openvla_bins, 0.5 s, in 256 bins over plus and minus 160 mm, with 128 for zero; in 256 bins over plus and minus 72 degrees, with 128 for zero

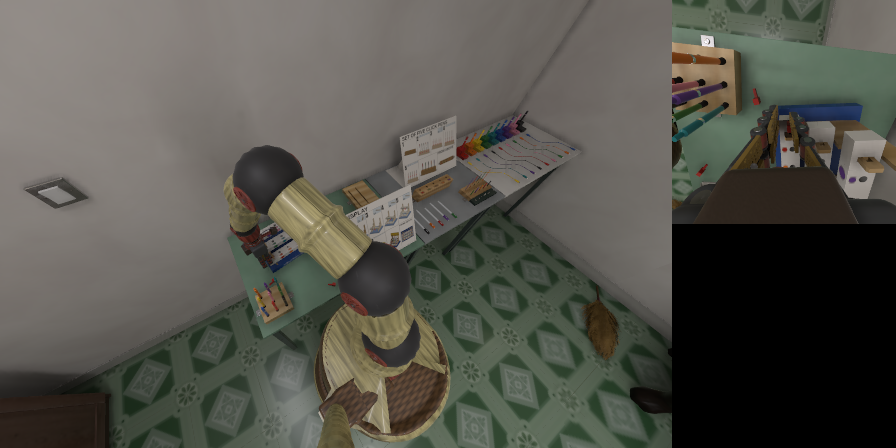R -301 157 954, -1 57 82, -63 -65 44, 18. Camera 969, 0 -57 -82

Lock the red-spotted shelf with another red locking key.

135 125 130 128 128 128 34
